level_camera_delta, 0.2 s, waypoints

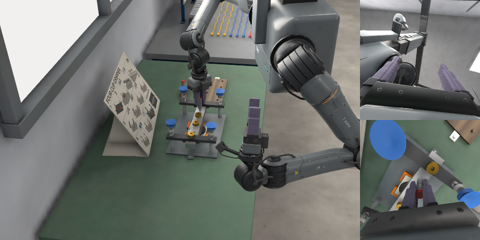R 43 1079 1718, 0 100 0, 83 0 56, 17. L 178 713 1099, 8 -95 31, -13 -32 -94, 94. Base. Camera 1191, -2 56 83, 100 4 0

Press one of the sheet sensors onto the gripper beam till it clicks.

R500509500500500500483 L500500500 B500500500
